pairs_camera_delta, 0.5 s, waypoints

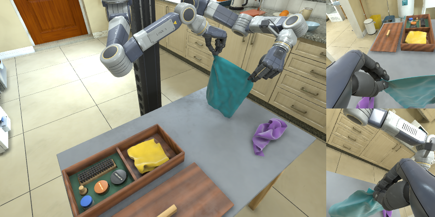R 238 -253 809, 28 70 66, 93 -37 0, 0, tips 16 37 123, 18 48 125, 5 41 122, -10 43 56, -22 42 51. L 366 -124 742, -38 65 66, 38 -54 75, 0, tips 17 -41 125, 25 -51 126, 7 -48 126, -10 -43 56, -22 -42 51. Base. Camera 654, -3 -76 -65

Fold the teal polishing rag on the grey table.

R: position x=+22 y=-17 z=+44 rotation rx=-2.0 ry=-13.4 rz=-5.9 thumb thumb_x=+1 thumb_y=+20 thumb_z=-8 index index_x=+1 index_y=-12 index_z=-5 middle middle_x=+0 middle_y=-5 middle_z=-3 ring ring_x=+0 ring_y=+0 ring_z=+0 little little_x=+0 little_y=+0 little_z=+0 | L: position x=+9 y=-32 z=+5 rotation rx=-9.7 ry=+17.8 rz=+0.7 thumb thumb_x=+0 thumb_y=-20 thumb_z=-8 index index_x=-4 index_y=+10 index_z=-4 middle middle_x=-2 middle_y=+10 middle_z=-6 ring ring_x=+0 ring_y=+0 ring_z=+0 little little_x=+0 little_y=+0 little_z=+0 | base forward=+0 left=+0 turn_left=+0.0
